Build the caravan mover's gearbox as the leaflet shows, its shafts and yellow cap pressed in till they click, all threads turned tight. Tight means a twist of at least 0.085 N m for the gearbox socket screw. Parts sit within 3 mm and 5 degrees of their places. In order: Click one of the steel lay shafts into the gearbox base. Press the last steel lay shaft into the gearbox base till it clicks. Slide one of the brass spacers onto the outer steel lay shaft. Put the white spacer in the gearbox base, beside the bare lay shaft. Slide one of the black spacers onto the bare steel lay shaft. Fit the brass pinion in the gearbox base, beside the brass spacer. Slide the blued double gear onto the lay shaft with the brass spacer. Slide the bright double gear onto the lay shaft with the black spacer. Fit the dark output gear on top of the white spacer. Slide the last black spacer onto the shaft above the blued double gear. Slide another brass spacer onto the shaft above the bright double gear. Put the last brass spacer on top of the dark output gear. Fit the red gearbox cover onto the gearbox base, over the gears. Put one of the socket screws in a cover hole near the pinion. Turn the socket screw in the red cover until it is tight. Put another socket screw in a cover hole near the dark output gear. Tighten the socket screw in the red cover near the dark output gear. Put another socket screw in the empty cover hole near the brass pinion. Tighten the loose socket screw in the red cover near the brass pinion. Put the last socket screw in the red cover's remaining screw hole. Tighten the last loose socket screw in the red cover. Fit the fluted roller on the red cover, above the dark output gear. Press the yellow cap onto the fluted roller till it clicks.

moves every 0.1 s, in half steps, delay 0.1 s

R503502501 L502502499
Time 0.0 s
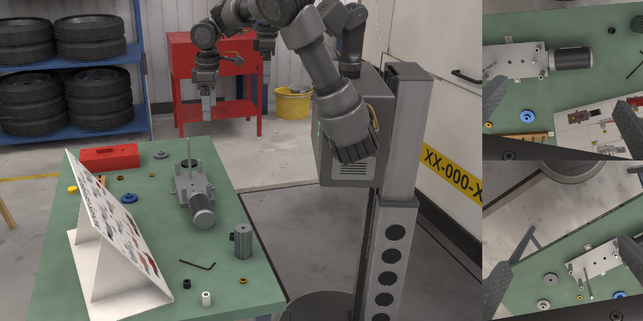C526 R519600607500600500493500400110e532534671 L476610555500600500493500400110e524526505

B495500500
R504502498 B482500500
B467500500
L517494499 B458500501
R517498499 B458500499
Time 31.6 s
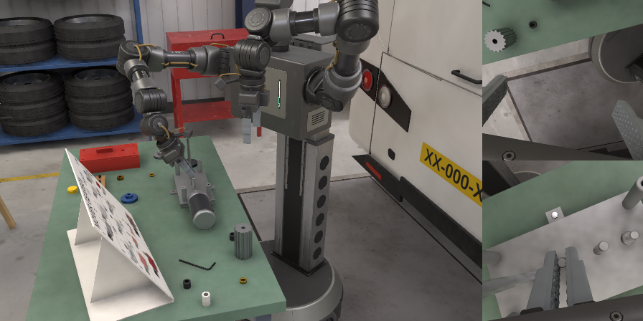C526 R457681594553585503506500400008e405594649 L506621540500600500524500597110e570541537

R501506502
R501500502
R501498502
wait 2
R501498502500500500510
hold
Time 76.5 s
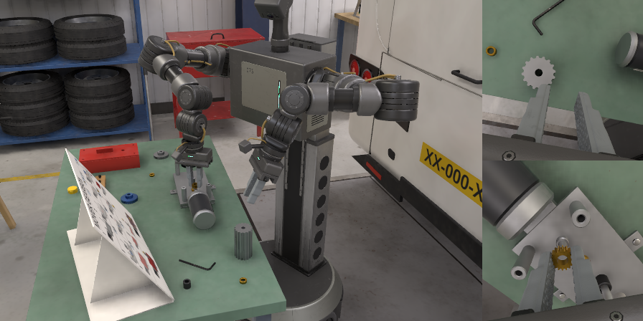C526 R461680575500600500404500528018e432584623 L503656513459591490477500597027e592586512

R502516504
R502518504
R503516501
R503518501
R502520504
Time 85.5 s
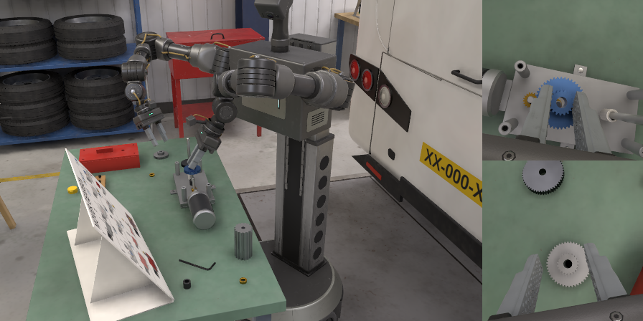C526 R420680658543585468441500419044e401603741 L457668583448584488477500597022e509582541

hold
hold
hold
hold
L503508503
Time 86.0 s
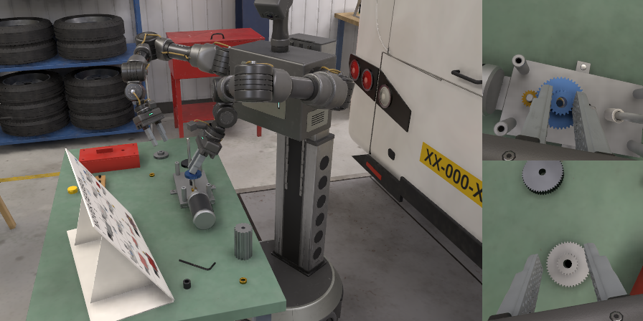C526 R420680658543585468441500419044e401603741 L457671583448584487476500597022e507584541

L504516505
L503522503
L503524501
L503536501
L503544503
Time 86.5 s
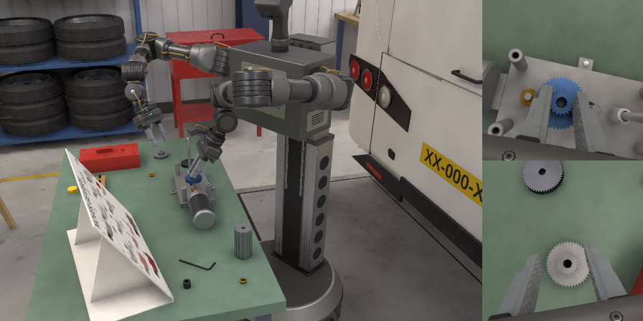C526 R420680658543585468441500419044e401603741 L457676583448584487476500597022e506588541

L503540503
L503526503
L503512501500500500500
hold
hold
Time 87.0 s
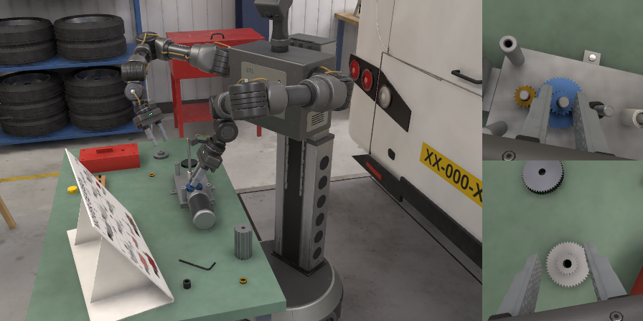C526 R420680658543585468441500419044e401603741 L457683583448585487476500597022e505596540

hold
L503500501500500500510
L503500501500500500509
hold
hold
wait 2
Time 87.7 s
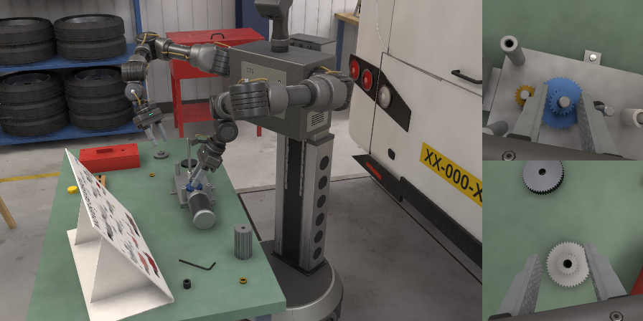C526 R420680658543585468441500419044e401603741 L457683583448585487476500597031e505596540

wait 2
R501514502 L503484503
R501528502 L503466501
R501538502 L506444493
R501540502 L514430483501500497500
R503532501 L528430461
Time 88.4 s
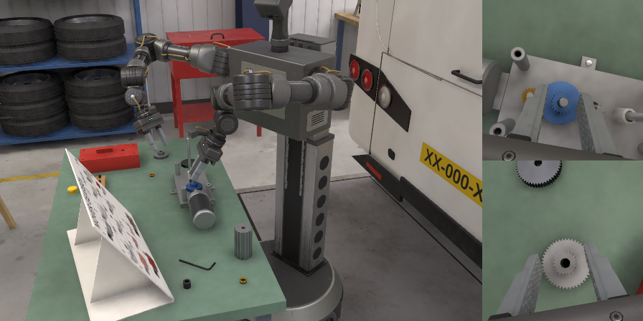C526 R420686658543585469441500419044e401605740 L458674582448585487476500597031e507590540

R502520499500500500460 L538442438500500496500e581458442
R502510499500500500460 L545456422500500496500e598476430
R503502501500500500460 L551470415502500495500e608492428
R503500501500500500468 L554476413502500495500
L554476411502500495500
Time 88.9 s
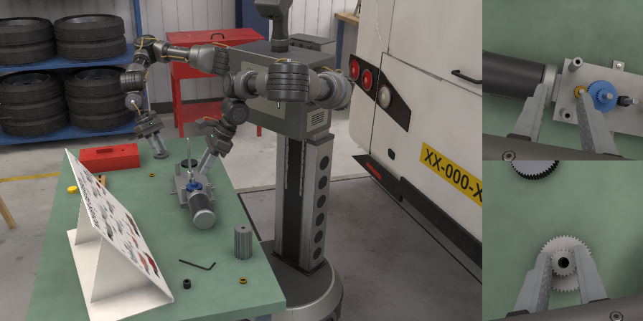C526 R419690658543585469441500419024e400606738 L468661563452587488476500597031e528579526

L552476412502500495500
L552478412499500494500
L553476414499500494500
L553476414502500495500e601508480
L551480415502498495500e591508487
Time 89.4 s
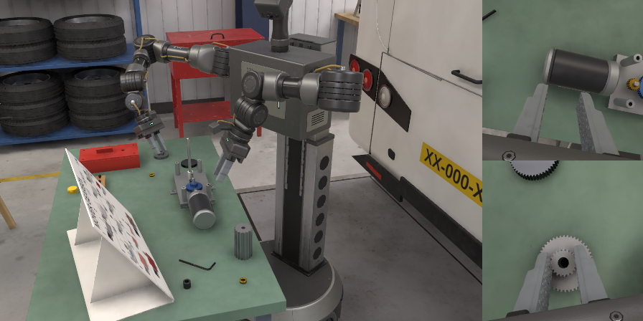C526 R420690658543584469441500419024e400606738 L482655540456589490477500597031e559581514

L547488421e574512492
L534508449498500496500e542522491
L516524477e510522493
L504520494
L500508500500500500500
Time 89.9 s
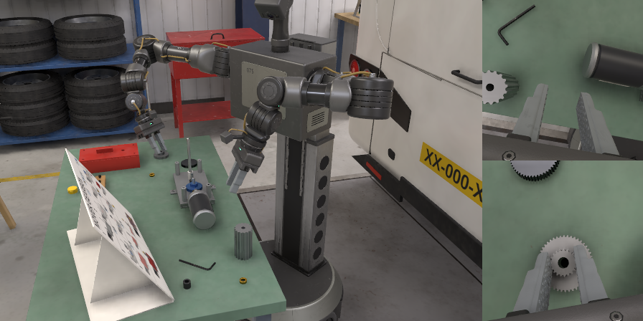C526 R420690658543585469441500419024e400606738 L491655525459591490477500597031e576584511

hold
hold
L503500501
hold
R503490501
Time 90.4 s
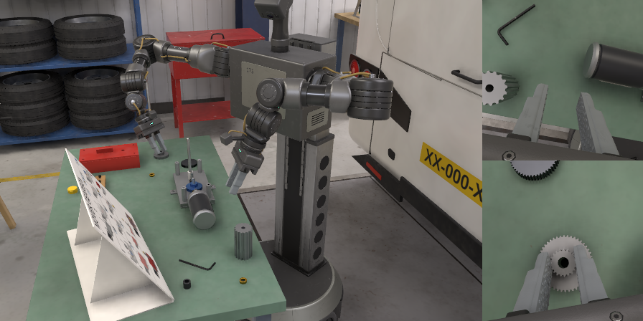C526 R420690658543585469441500419024e400606738 L490656525459591490477500597031e576585511

R504474498
R512456483498494501500
R525440460498486501500e482462451
R537434441500480500500
R542432430500478500500
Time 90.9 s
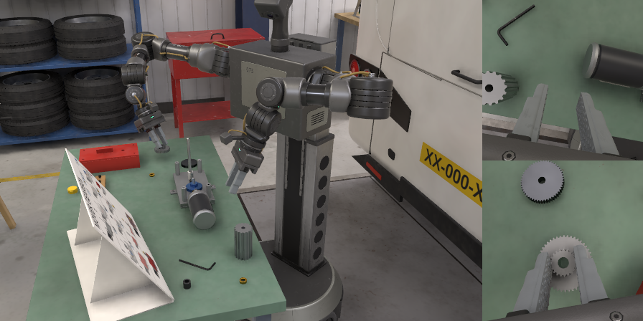C526 R423679652545584471446500416024e399602735 L490655526459591490476500597031e576585511

R544436429500478500500
R544434429500478500500
R544434429500478500500
R544434429500478500500e498448400
R543434427500478500500e505446401
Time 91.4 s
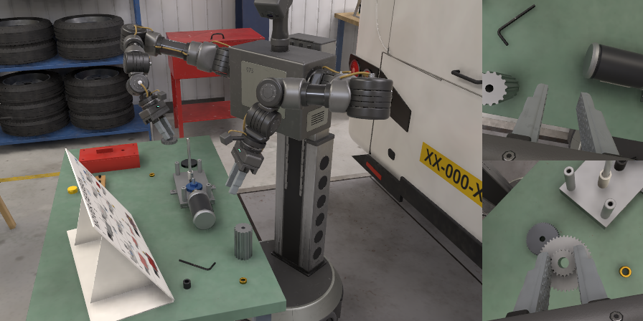C526 R434662633550585482465500406024e394590712 L490656525459591490476500597031e576585511

R543432427498478501500e512448402
R544434429497478499500e517454404
R544434429499478498500e523454403
R542434430500478500500e531454404
R544434429500478500500e538452405
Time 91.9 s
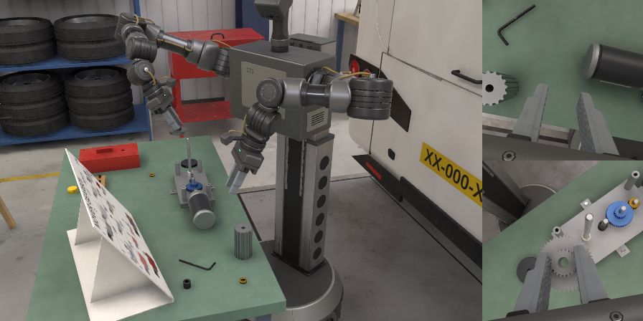C526 R446644613553585492485500401024e397576686 L490656525459591490476500597031e576585511

R546442428500478500500
R545456426498476501500
R539490438497480499500
R527538459499488498500
R511572482500494500500
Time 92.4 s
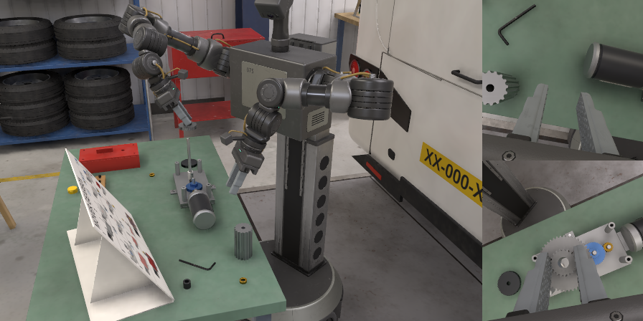C526 R457634595553585503505500400024e409565662 L491656525459591490476500597031e576585511

R501582497
R500580504
R503580505
R503578503
R503580501
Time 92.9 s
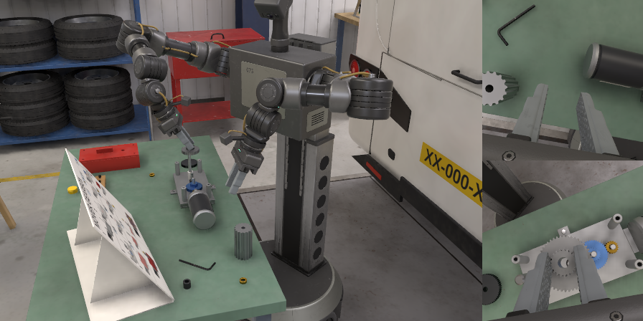C526 R457656594553585504507500400024e407577655 L490656525459591490477500597031e576585511

R501572502
R499556503
R501534502
R503516503 L503500503
hold
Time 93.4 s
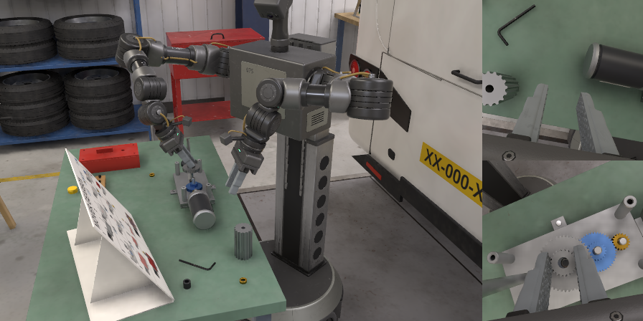C526 R457671593553585504507500400024e405587651 L490656525459591490477500597031e576585511

hold
R501498502
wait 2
R501506502
R499514503
R499518503
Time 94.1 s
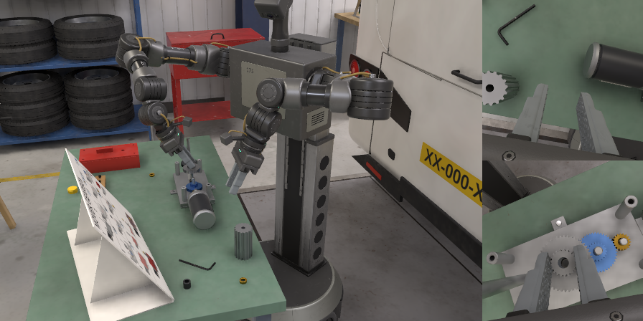C526 R457671594553585504507500400024e405588651 L490656525459591490477500597031e576585511

R501520502
R503526501
R501532502
R501528502
R501520502
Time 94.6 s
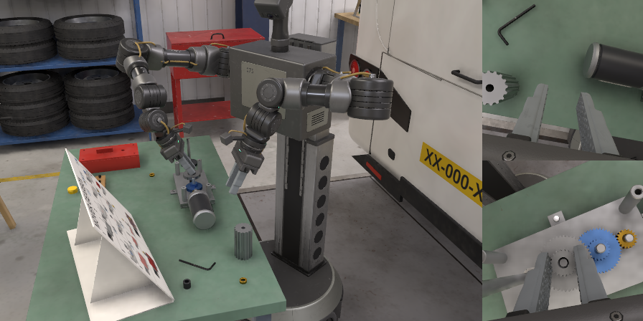C526 R457678594553585504507500400024e405592650 L490656525459591490476500597031e576585511

R501510502
hold
hold
R501500502500500500510
R501500502500500500509
